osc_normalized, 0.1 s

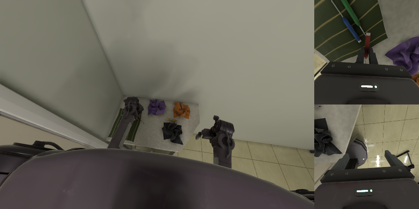R 346 -278 905, 0 0 -100, 0 -100 0, 110. L 458 217 849, 0 0 -100, 81 -59 0, 13. Base. Head 9 57. Camera 123 10 1598, 53 8 -84, 15 -99 0

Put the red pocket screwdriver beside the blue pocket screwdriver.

[0.000, 0.000, 0.000, 0.000, 0.000, 0.000, -1.00, 0.002, 0.047, 0.009, -0.008, 0.004, 0.108, 0.84, 0.000, 0.000, 0.000, 0.000, 0.000]
